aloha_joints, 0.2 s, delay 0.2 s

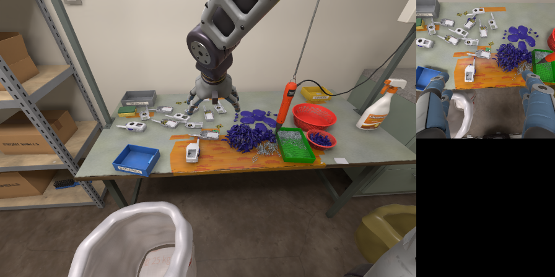R joints -21 7 121 -32 27 138, 812 136 308, 52 -5 -85, -2 -100 5, 126, tips 18 -74 147, 18 74 147, -18 74 147, -18 -74 147. Torso joints 365. Camera 312 185 604, 75 -5 -66, -6 -100 0
[-0.373, 0.117, 2.114, -0.560, 0.472, 2.401, 1.00, 0.018, -0.074, 0.147, 0.018, 0.074, 0.147, -0.018, 0.074, 0.147, -0.018, -0.074, 0.147, 0.365]

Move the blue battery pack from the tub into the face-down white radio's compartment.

[-0.473, 0.317, 1.952, -0.398, 0.480, 2.444, 1.00, 0.018, -0.074, 0.147, 0.018, 0.074, 0.147, -0.018, 0.074, 0.147, -0.018, -0.074, 0.147, 0.365]
